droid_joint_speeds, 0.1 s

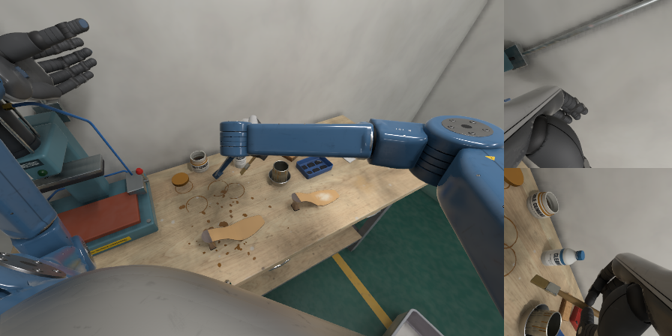R joints 85 3 -96 102 30 -91 43, 695 183 225, 48 -45 -75, 71 71 3, 0, tips 25 54 154, 26 79 157, 9 64 89, -15 61 80, -31 59 72. L joints 12 37 56 143 53 -89 121, 517 571 597, 90 -39 17, -43 -81 40, 136, tips 21 15 175, 30 -148 177, 6 -149 178, -18 -150 173, -40 -147 146. Torso joints 488. Camera 134 30 724, 67 22 -71, 32 -95 0

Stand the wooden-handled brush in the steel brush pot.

[0.14, 0.11, -0.26, -0.08, -0.31, -0.01, -0.24, 1.00, 0.000, 0.000, 0.000, 0.000, 0.000, 0.000, 0.000, 0.000, 0.000, 0.000, 0.000, 0.000, 0.000, 0.000, 0.000, 0.00, 0.00, 0.00, 0.00, 0.00, 0.00, 0.00, 0.00, 0.000, 0.000, 0.000, 0.000, 0.000, 0.000, 0.000, 0.000, 0.000, 0.000, 0.000, 0.000, 0.000, 0.000, 0.000, 0.000]
